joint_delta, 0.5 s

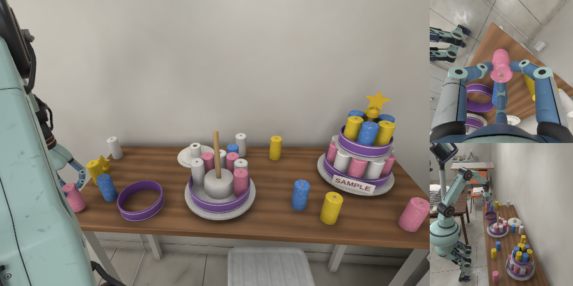R joints -43 29 93 -8 51 42, 374 359 95, 0 0 -100, 100 9 0, 36, tips 0 -26 146, 23 13 146, -23 13 146. Torso joints 251. Base. Camera -82 -164 559, 83 12 -55, 10 -99 -7

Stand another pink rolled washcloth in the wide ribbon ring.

R536403513512580449485t500515494i482490491m519489491 B500500500
